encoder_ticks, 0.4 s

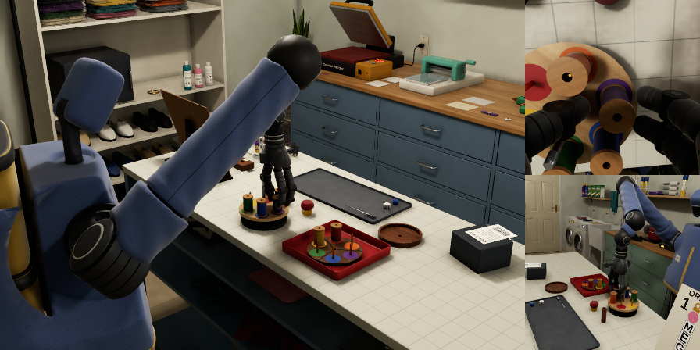R joints 130 -1 -115 100 -61 35 -86, 652 192 89, 1 -5 -100, 10 -99 5, 41, tips 0 -33 177, 15 31 178, -15 31 178. Torso joints 462. Camera -105 -1404 899, 38 84 -38, 91 -41 -2
3526,2032,745,3182,1349,2446,1074,41,0,-33,177,15,31,178,-15,31,178,462

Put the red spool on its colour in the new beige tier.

3559,2039,749,3170,1339,2486,1067,41,0,-33,177,15,31,178,-15,32,178,462
